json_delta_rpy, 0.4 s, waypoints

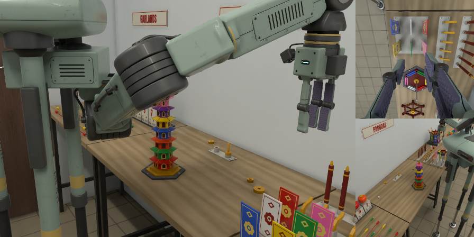R 662 -213 323, -1 0 -100, 87 49 -1, 36. Base. Camera 346 -833 507, 7 96 -27, 100 -7 1

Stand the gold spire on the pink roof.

{"arm": {"position": {"x": -3.8, "y": 137.6, "z": -51.8}, "rotation": {"roll": 0.0, "pitch": -0.8, "yaw": 0.0}}, "base": {"forward": -0.3, "left": 0.3, "turn_left": 0.0}}
